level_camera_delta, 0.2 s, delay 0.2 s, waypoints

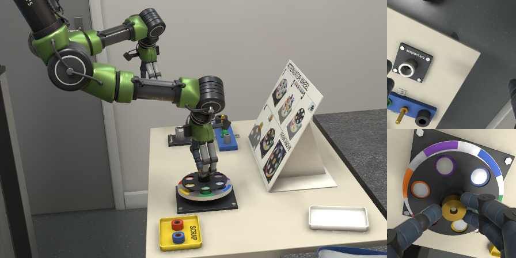R -19 655 1487, 0 100 0, 42 0 -91, 21, tips 0 -19 144, 12 19 147, -12 20 147. L -188 557 2004, 0 100 0, -40 0 92, 126, tips 0 75 145, 12 -74 147, -12 -74 147. Base. Camera 743, -2 34 94, 100 7 0

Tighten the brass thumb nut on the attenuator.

R495464499500500500556t500468501i500531499m500530499 L500500500 B500500500
